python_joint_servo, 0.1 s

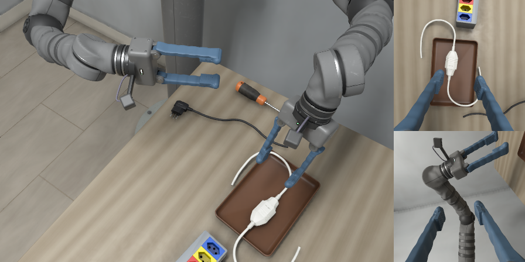R joints 45 20 -41 100 -86 53 -150, 531 115 307, 5 100 2, -6 2 -100, 60. L joints 71 42 -57 81 -140 108 -44, 664 269 163, 22 -20 -95, -66 -75 0, 62. Camera 1017 109 819, -55 -2 -84, -8 100 2
right.servo_j([0.785, 0.354, -0.723, 1.737, -1.507, 0.918, -2.621])
right.gripper.move(0.060)
left.servo_j([1.236, 0.729, -1.001, 1.410, -2.442, 1.891, -0.761])
left.gripper.move(0.062)

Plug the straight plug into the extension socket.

finish()
